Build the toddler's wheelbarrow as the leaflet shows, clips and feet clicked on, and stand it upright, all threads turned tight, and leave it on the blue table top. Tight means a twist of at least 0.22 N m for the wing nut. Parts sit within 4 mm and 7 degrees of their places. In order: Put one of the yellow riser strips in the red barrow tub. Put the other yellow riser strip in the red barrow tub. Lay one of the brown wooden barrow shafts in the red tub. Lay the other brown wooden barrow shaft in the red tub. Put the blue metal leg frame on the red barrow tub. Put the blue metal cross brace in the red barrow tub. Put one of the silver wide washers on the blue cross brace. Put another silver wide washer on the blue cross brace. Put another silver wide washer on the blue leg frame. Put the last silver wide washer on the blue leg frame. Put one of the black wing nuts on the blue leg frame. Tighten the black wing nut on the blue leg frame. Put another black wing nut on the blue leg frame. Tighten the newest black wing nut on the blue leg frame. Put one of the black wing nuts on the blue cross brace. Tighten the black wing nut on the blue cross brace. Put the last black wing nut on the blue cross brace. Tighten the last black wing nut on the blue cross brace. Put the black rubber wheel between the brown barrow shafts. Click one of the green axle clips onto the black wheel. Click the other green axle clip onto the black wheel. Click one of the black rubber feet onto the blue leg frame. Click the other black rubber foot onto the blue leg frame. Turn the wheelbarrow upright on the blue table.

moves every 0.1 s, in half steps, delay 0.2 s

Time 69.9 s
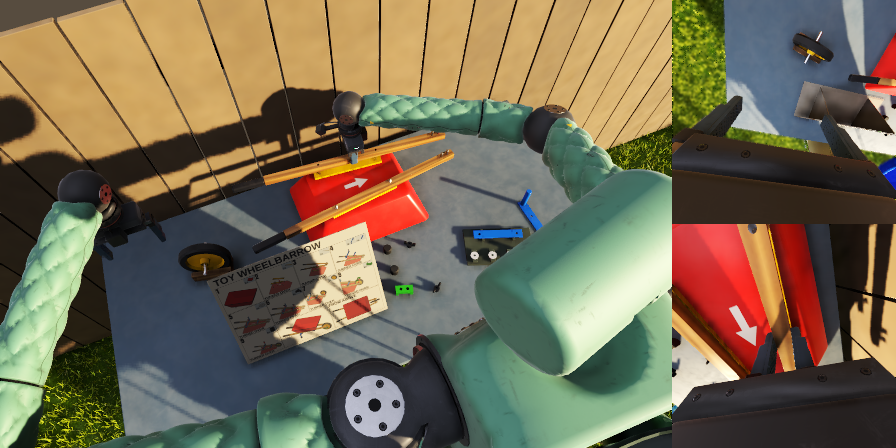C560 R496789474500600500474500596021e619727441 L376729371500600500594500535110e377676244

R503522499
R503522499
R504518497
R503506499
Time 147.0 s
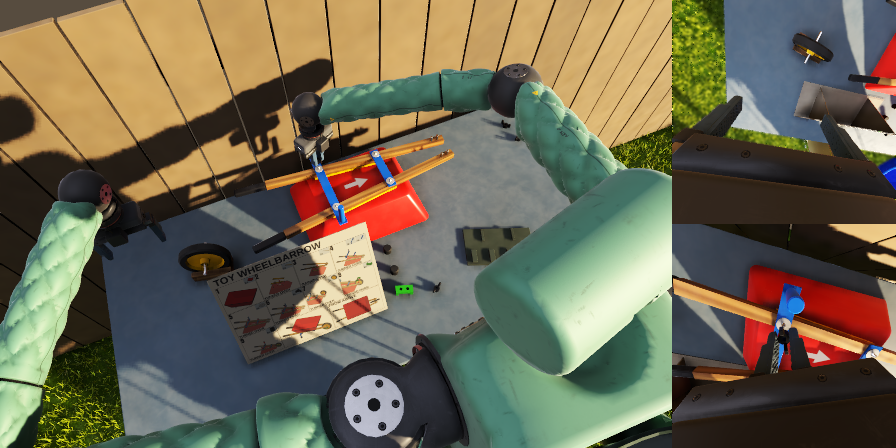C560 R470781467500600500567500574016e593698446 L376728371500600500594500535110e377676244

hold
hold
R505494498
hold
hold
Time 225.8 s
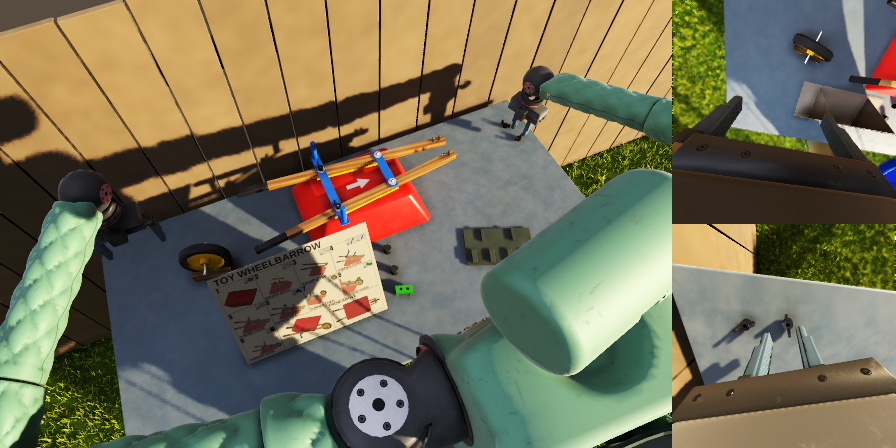C560 R635816517500600500565500424034e701718417 L376728371500600500594500535110e377676244

hold
R505510496500504500500
R508524493500506500500
R508534493500506500500
R506534497
R504528497
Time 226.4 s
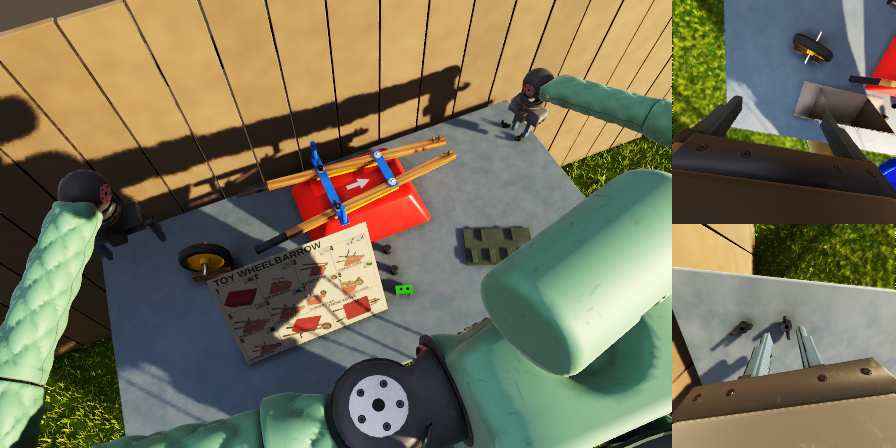C560 R636818517500600500563500423034e701719417 L376728371500600500594500535110e377676244

R501522498
R501512498
hold
hold
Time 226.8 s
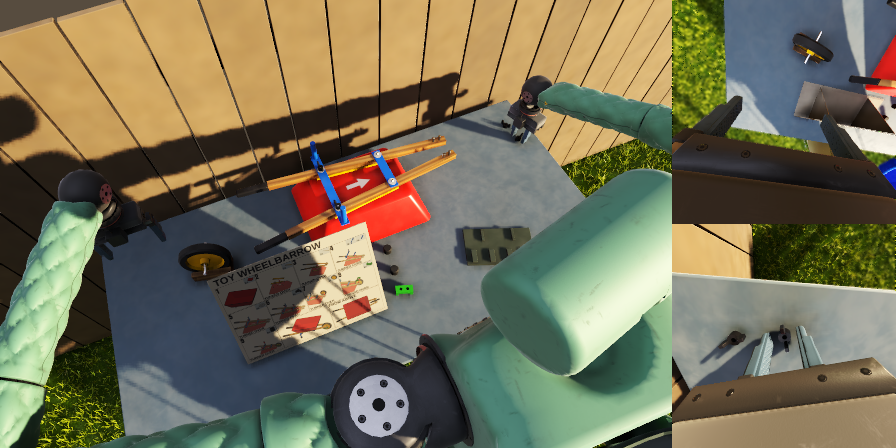C560 R637825517500600500562500422034e700721417 L376728371500600500594500535110e377676244

R503498499500502500466
R503498499
hold
hold
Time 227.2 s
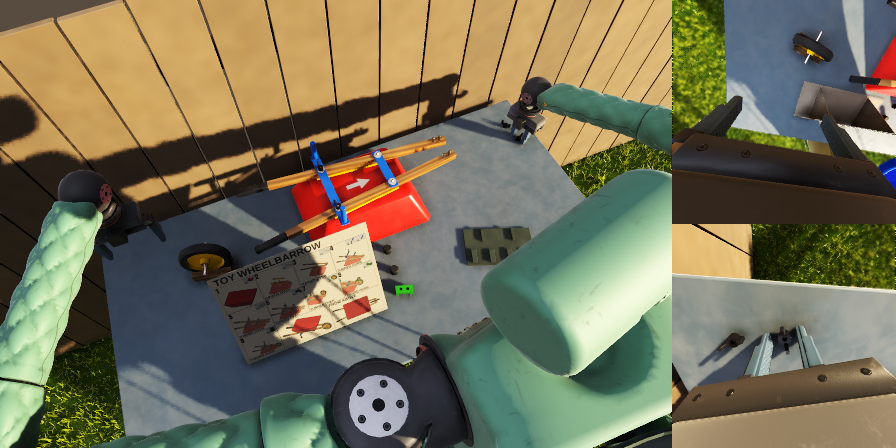C560 R637826517500600500562500421034e699722417 L376728371500600500594500535110e377676244

hold
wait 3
R501480498
R499458497
R497424492500496500500
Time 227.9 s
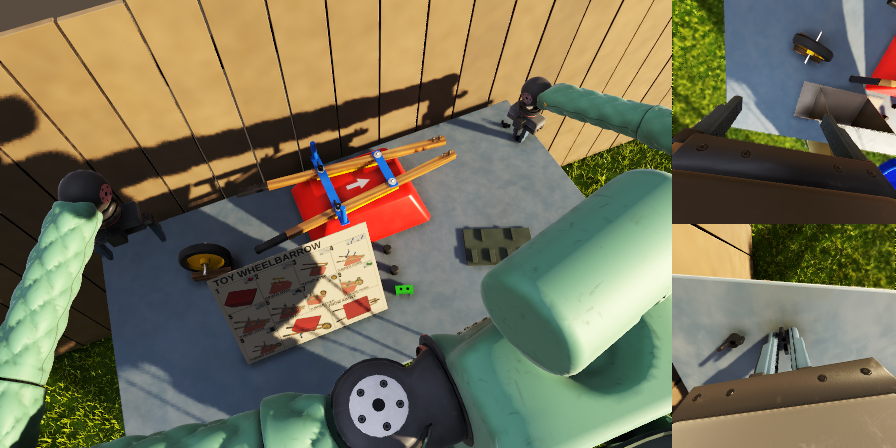C560 R637826517500600500562500421016e699722417 L376728371500600500594500535110e377676244

R489400483499492502500
R471388465499482502500
R453400444500474500500
R436428424500464500500
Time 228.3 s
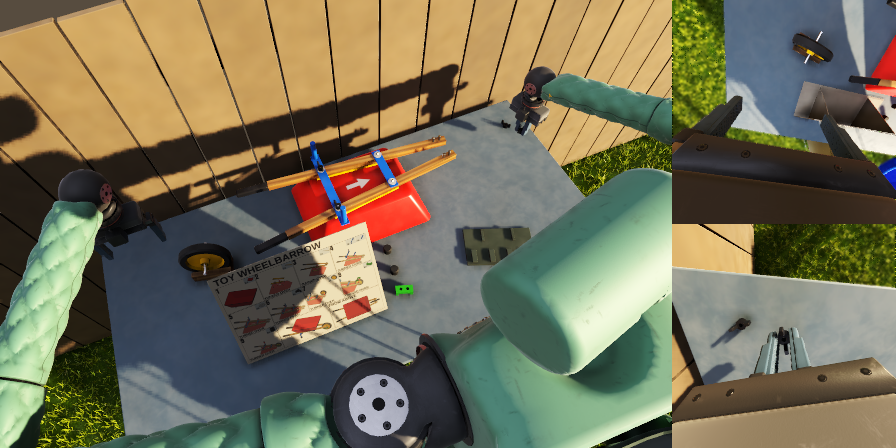C560 R636812515500600500564500423016e704716416 L376728372500600500594500535110e377676244

R423454410500456500500
R412470406497452501500
R406474408497450501500
R402478412500448500500
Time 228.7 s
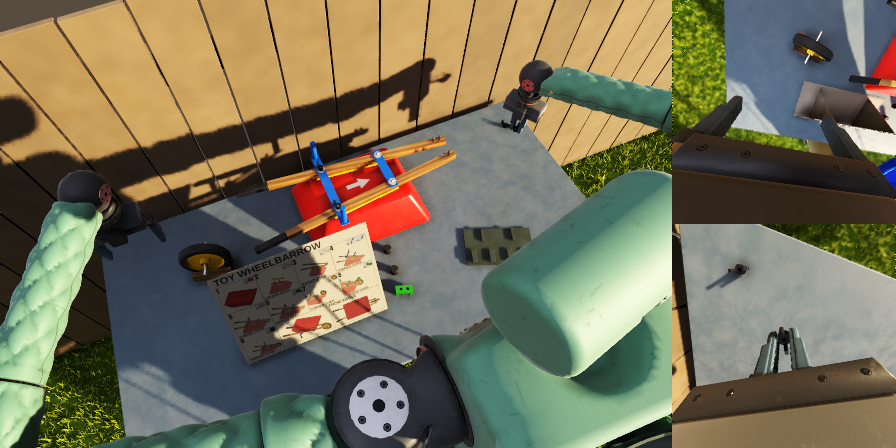C560 R623796500500600501581500441016e710710413 L376728371500600500594500535110e377676244

R399478417500448500500e465508527
R396476423497448501500e455508535
R395474429497448501500
R390476433499446502500
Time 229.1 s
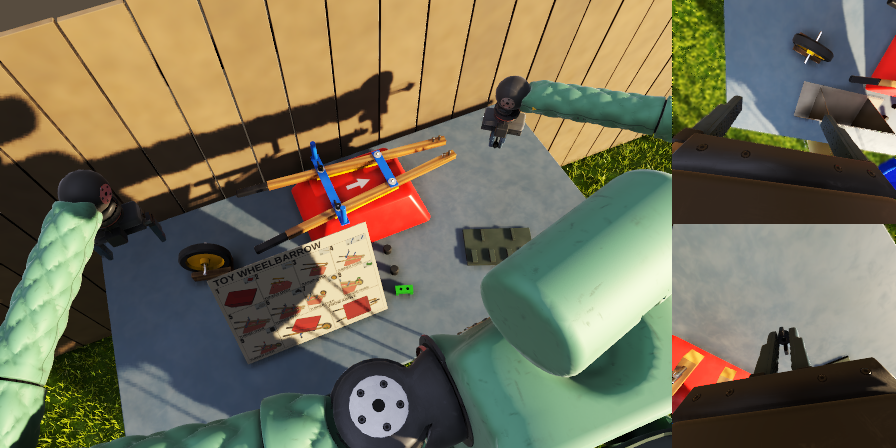C560 R602791482500600501597500475016e707710415 L376728371500600500594500535110e376676244

R386474438500446500500
R384474446500446500500
R385476453500446500500
R381474455499446502500
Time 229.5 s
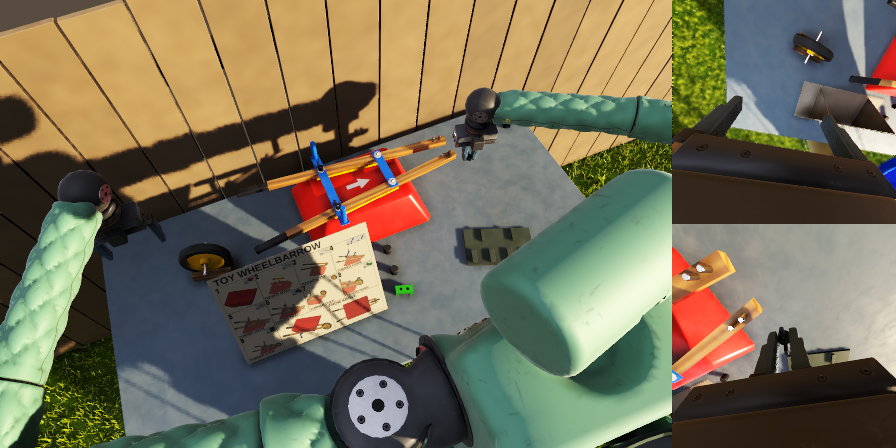C560 R579786467500600500599500514016e696713423 L376729371500600500594500535110e376676244

R379474459499448502500
R375472466500448500500
R382476472500448500500
R382478476502450501500
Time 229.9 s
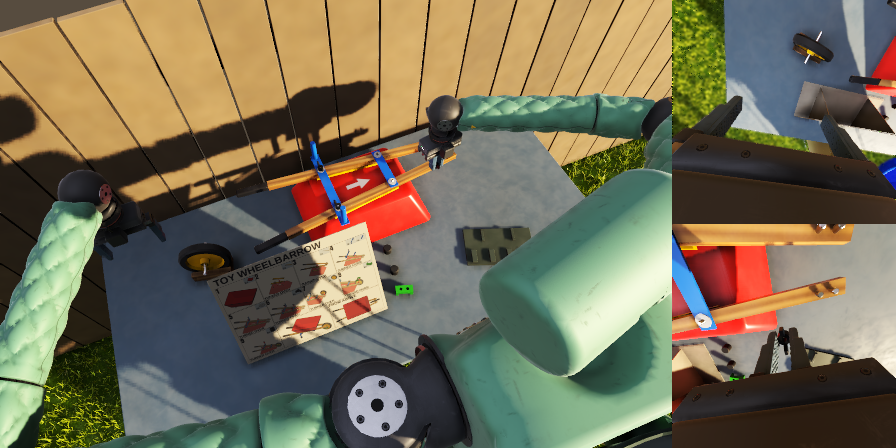C560 R553781458500600500586500551016e677715433 L376729371500600500594500535110e377676244

R397486482501456503500
R436504489499472502500
R478522495
R501520498500498500500
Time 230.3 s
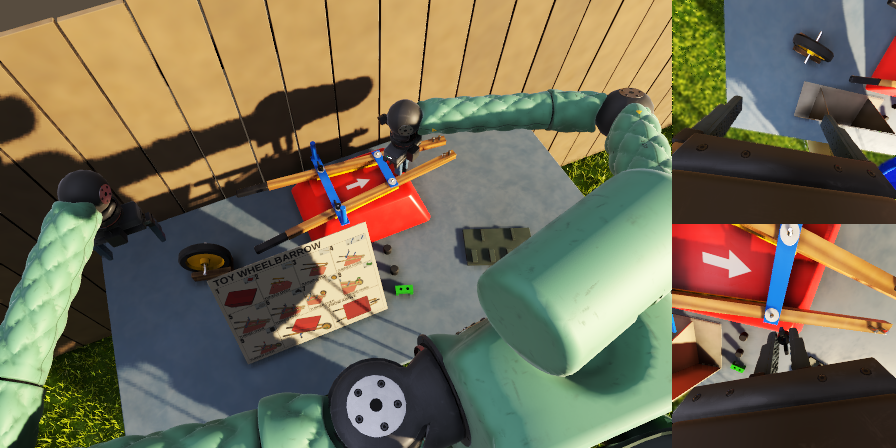C560 R528778453500600500563500578016e655716441 L376729371500600500594500535110e377676244

R505508498
R503498499502500501500
hold
hold
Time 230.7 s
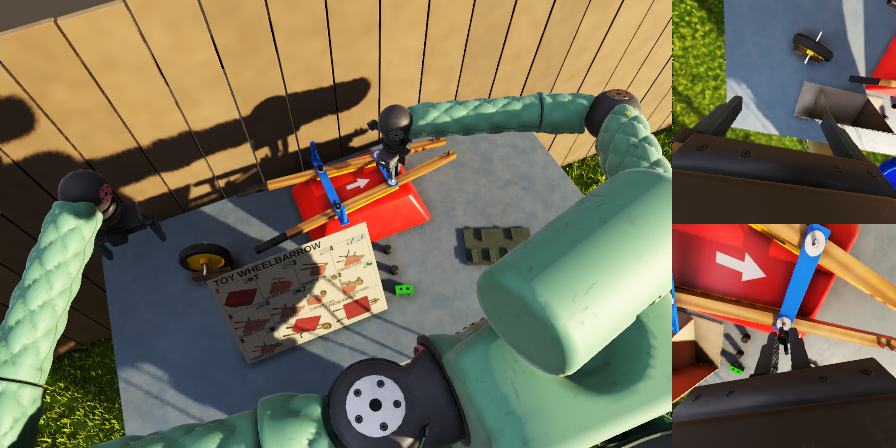C560 R525781453500600500559500581016e651717441 L376728371500600500594500535110e377676244

hold
hold
hold
R505496498
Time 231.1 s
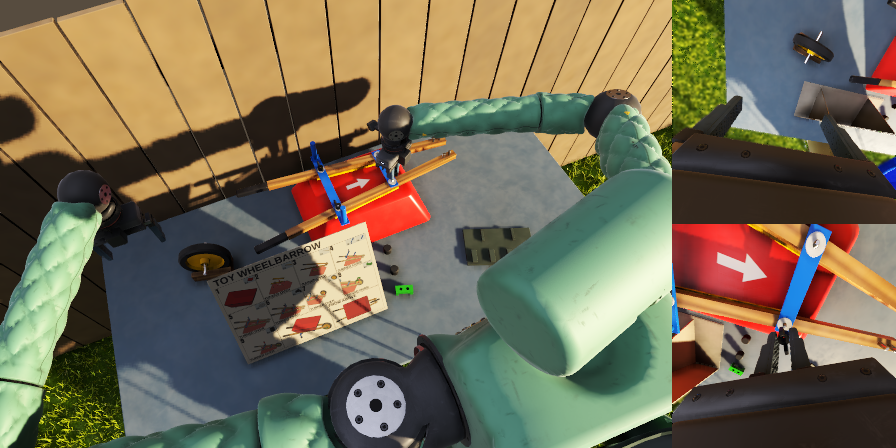C560 R525781453500600500559500581016e651717441 L376729371500600500594500535110e377676244

R505496498
R505496498
hold
hold
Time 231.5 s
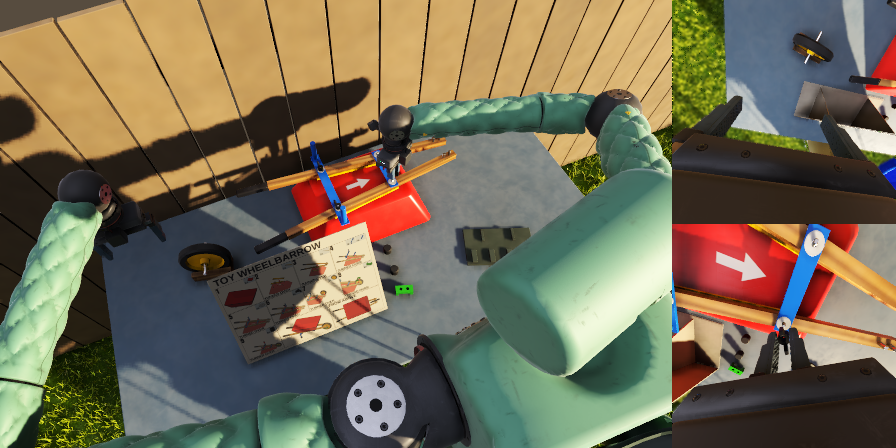C560 R526781453500600500559500581016e652717441 L376728371500600500594500535110e377676244

hold
Re486486509
Re486470513
Re484456517
Re483456516
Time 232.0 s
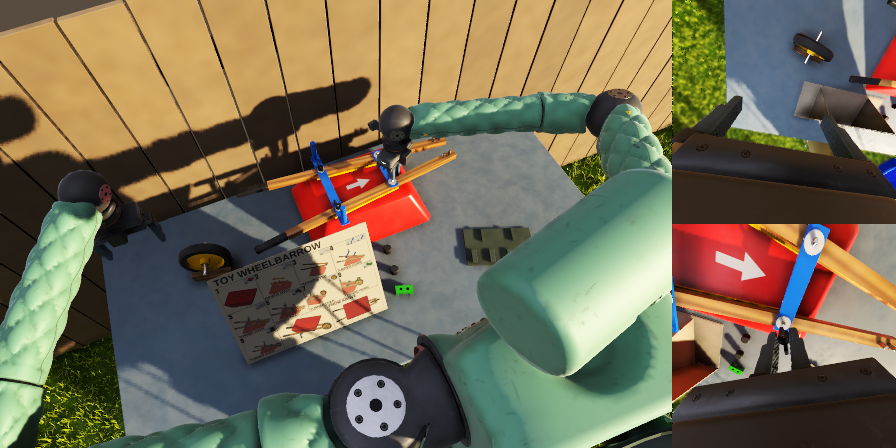C560 R526781452500600500559500581016e652716442 L376729371500600500594500535110e377676244

hold
hold
hold
R503498499
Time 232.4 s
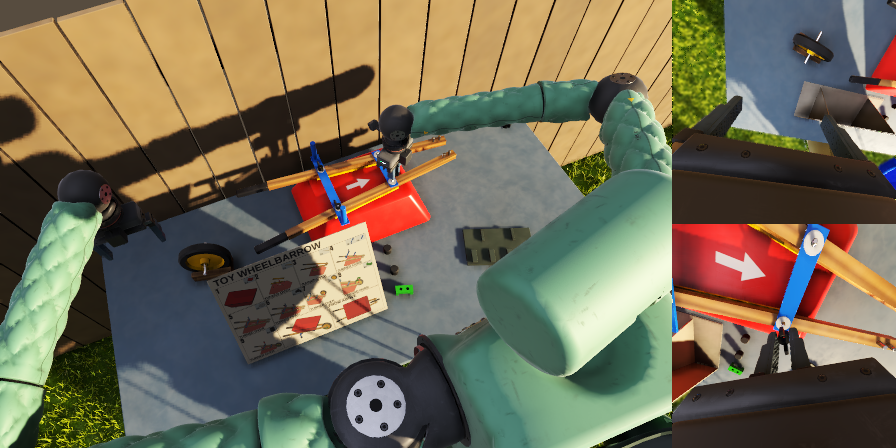C560 R526781453500600500559500581016e651708444 L376729371500600500594500535110e377676244

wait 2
R500506500
R497516501
R497524501
R500524500500496500500
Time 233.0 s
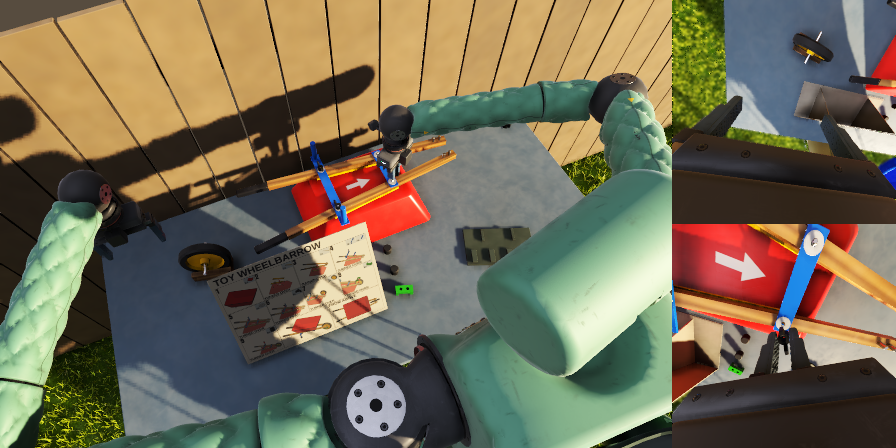C560 R526782453500600500559500581016e651708444 L376728371500600500594500535110e377676244

R503518499500478500500
R504510497500458500500
R503506499500448500500
R503504499500450500500
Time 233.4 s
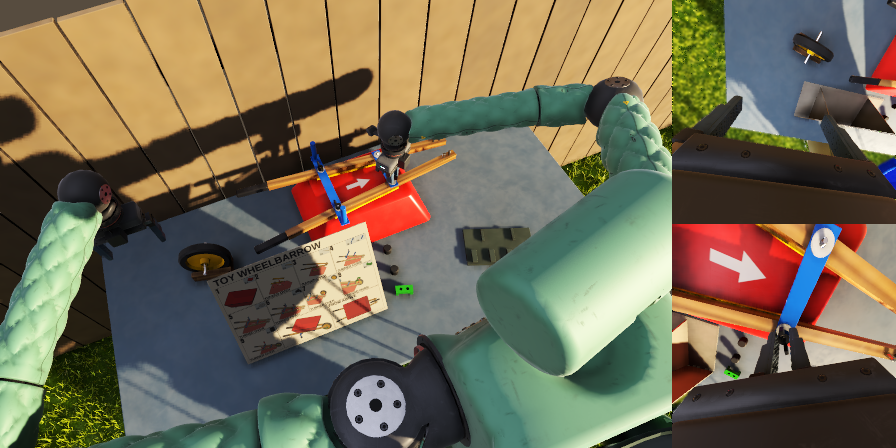C560 R525787453500600500553500585016e650710444 L376729371500600500594500535110e377676244

R503504499500470500500
R503504499500488500500
hold
R503500499500508500500
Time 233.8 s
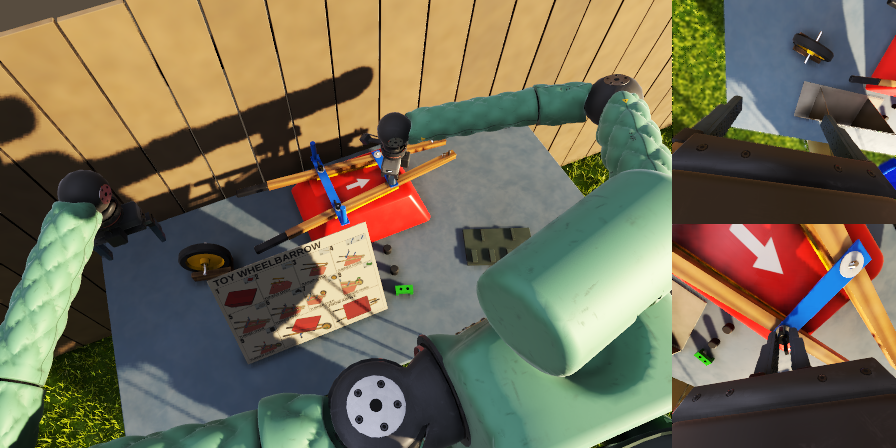C560 R525789453500600500524500597016e649709444 L376728371500600500594500535110e377676244

R503500499502546501500
R503500499502586501500
R503500499500608500500
R503500499500612500500
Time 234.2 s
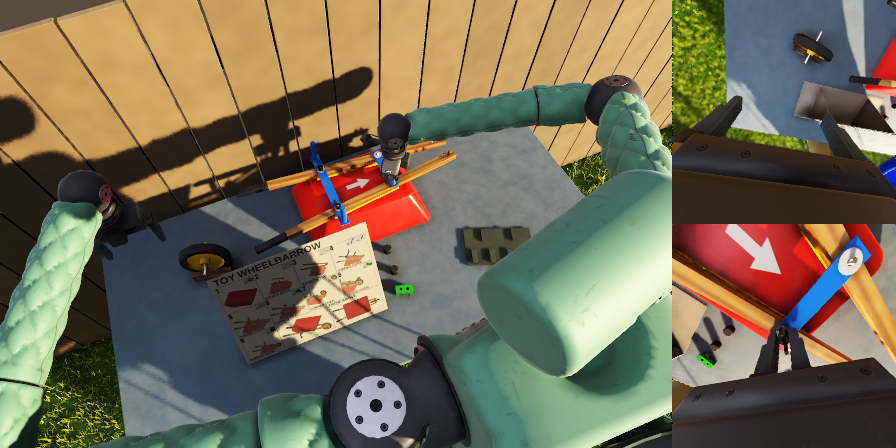C560 R525789453500600500535500594016e649710444 L376728371500600500594500535110e377676244

R503500499500616500500
R503500499500618500500
R503500499500616500500
R504500497500620500500
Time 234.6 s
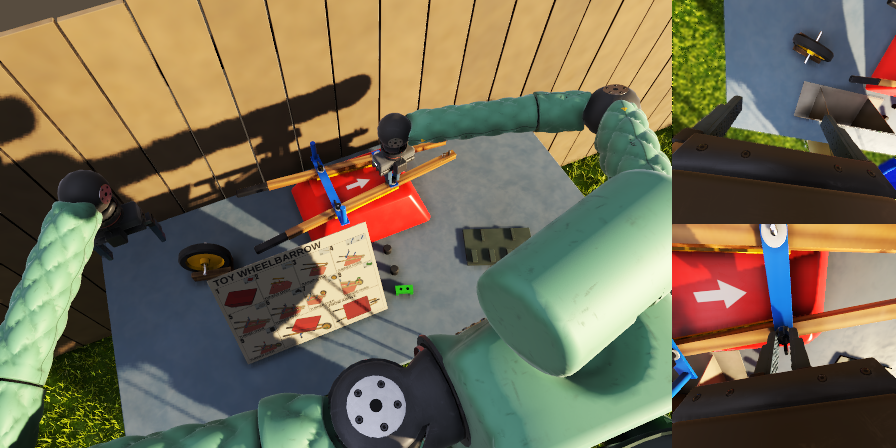C560 R525789453500600500592500540016e650716442 L376729371500600500594500535110e377676244

R504500497500620500500
R504500497500620500500
R504500497500620500500
R502500496500618500500
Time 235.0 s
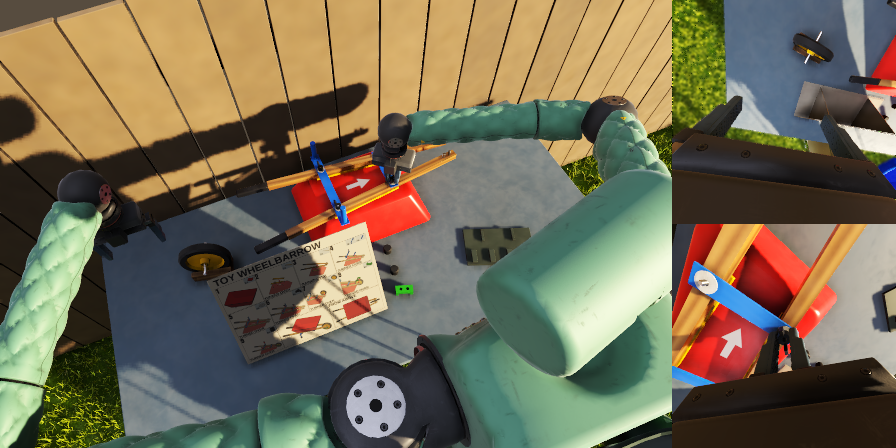C560 R525789453500600500591500458016e651722440 L376729371500600500594500535110e377676244

R502500496500620500500
R502500496500622500500
R501500498500620500500
R501500498500620500500
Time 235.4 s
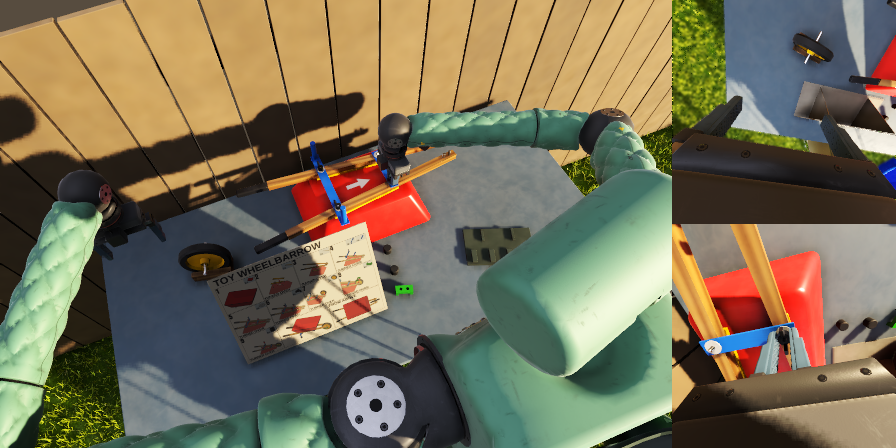C560 R525789453500600500528500404016e651729437 L376728371500600500594500535110e377676244

R501500498500618500500
R501500498500618500500
R501500498500620500500
R501500498500620500500
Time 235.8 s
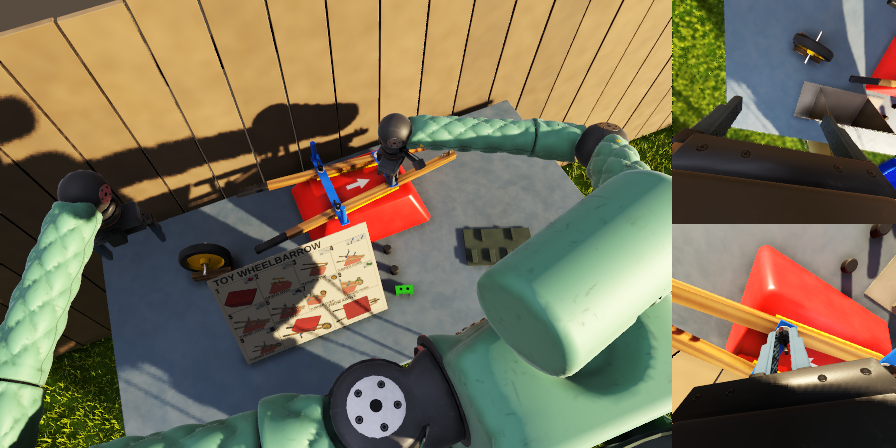C560 R525789453500600500445500416016e650738433 L376728371500600500594500535110e377676244

R501500498500616500500
R501500498500620500500
R501500498500618500500
R501500498500622500500
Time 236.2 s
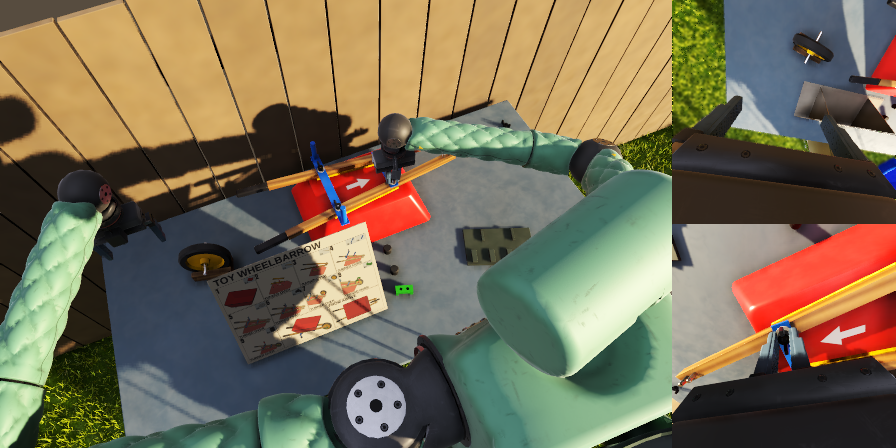C560 R525789453500600500401500487016e649747428 L376729371500600500594500535110e377676244

R501500498500624500500
R501500498500626500500
R501500498499624502500
R501500498499588502500
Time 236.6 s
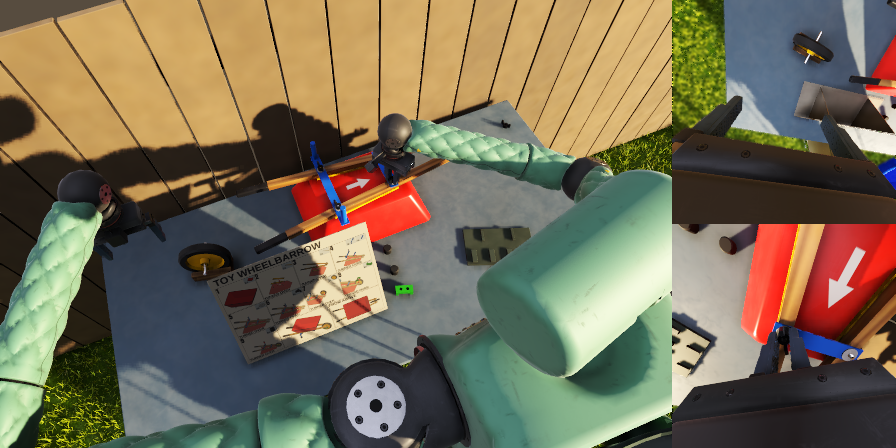C560 R525789453500600500426500567016e646757422 L376729371500600500594500535110e377676244

R501500498500540500500
hold
hold
R504500497499500502526
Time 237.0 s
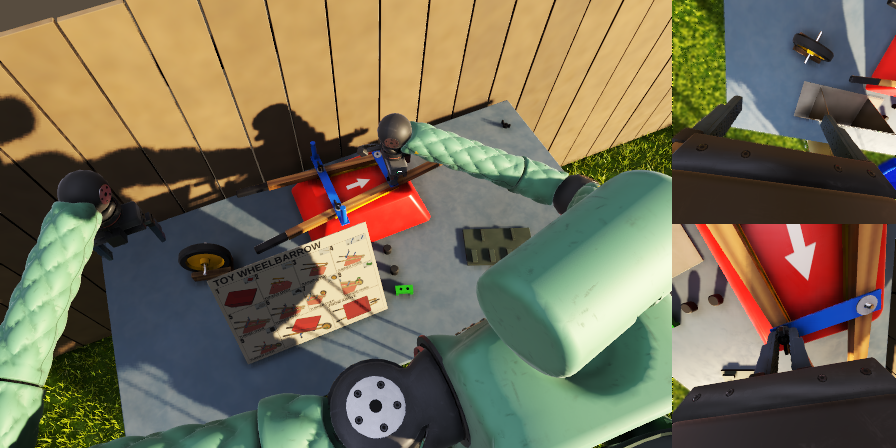C560 R525789453500600500479500598016e642765416 L376728371500600500594500535110e376676244

hold
R504500497500500500500
R501498498
hold
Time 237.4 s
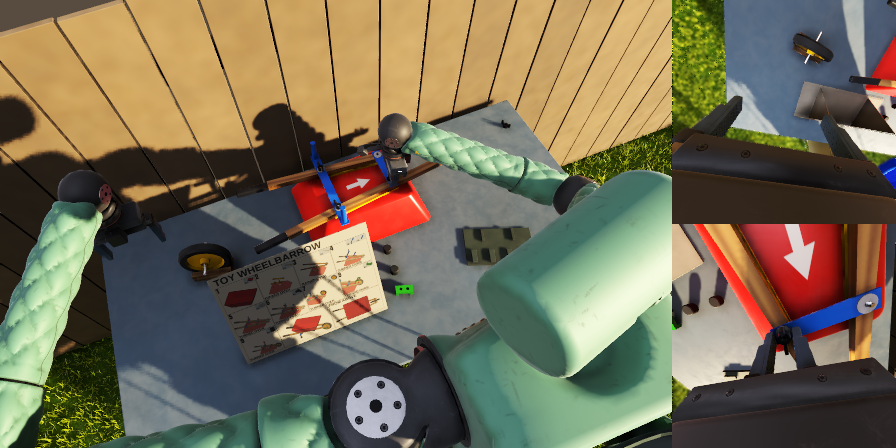C560 R525789453500600500479500598035e642765415 L376729371500600500594500535110e376676244

R503488499500466500500
R503476499500420500500
R503468499500394500500
R503470499499388502500
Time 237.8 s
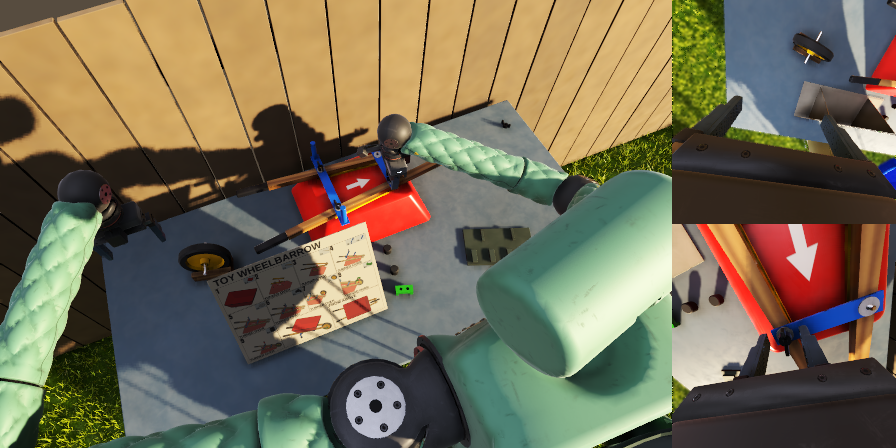C560 R525789453500600500471500596042e642764417 L376729371500600500594500535110e376676244

R503478499499386502500
R503486499500382500500
R503494499500386500500
R503496499499386502500
